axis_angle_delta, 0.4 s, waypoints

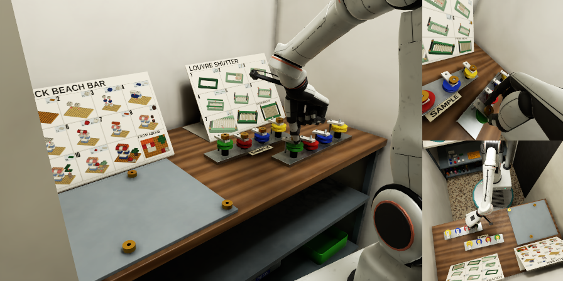R 582 -207 914, 0 -1 -100, 37 -93 1, 4, tips 10 47 177, 34 82 179, 10 63 99, -14 59 88, -31 58 80. Base. Camera -155 471 1330, 81 -41 -41, -45 -89 -1

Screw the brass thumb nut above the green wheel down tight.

position: 0.0 0.0 0.0; gripper: 0.0; thumb: 1.4 0.8 -0.3; index: -1.0 -0.8 -0.3; middle: 0.0 0.0 -0.1; ring: 0.0 0.0 -0.1; little: 0.0 0.0 0.0
base: 0.0 0.0 0.0
